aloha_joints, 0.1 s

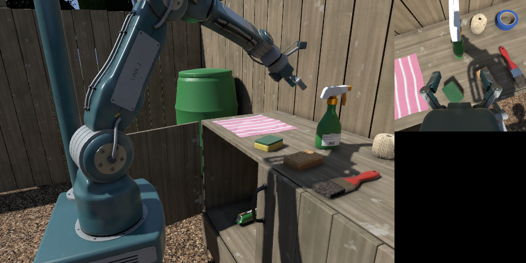R joints -19 23 88 139 -37 -120, 653 136 1087, 68 -18 -71, -25 -97 0, 70. Base. Camera 70 -558 1205, 29 91 -30, 95 -31 -4
[-0.333, 0.407, 1.539, 2.427, -0.640, -2.088, 1.00, 0.000, 0.000, 0.000]

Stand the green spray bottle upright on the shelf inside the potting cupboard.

[-0.334, 0.406, 1.541, 2.425, -0.640, -2.087, 1.00, 0.011, -0.005, 0.002]
